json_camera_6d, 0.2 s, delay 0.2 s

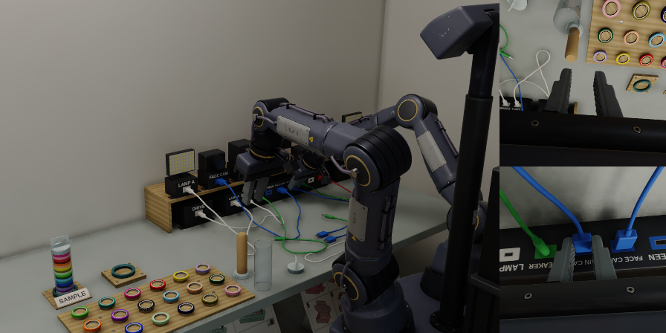R 149 62 2046, -36 60 71, -79 20 -58, 19. L 7 72 1428, -19 81 55, -79 20 -57, 25. Base. Camera 1593, 0 -94 -34
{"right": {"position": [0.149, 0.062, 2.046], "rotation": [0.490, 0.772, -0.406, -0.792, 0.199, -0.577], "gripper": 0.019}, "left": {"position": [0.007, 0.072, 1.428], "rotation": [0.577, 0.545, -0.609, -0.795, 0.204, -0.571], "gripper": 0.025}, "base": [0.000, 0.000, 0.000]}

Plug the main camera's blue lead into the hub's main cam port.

{"right": {"position": [0.149, 0.063, 2.047], "rotation": [0.490, 0.771, -0.407, -0.792, 0.199, -0.577], "gripper": 0.032}, "left": {"position": [0.007, 0.072, 1.428], "rotation": [0.577, 0.545, -0.608, -0.795, 0.205, -0.571], "gripper": 0.025}, "base": [0.000, 0.000, 0.000]}
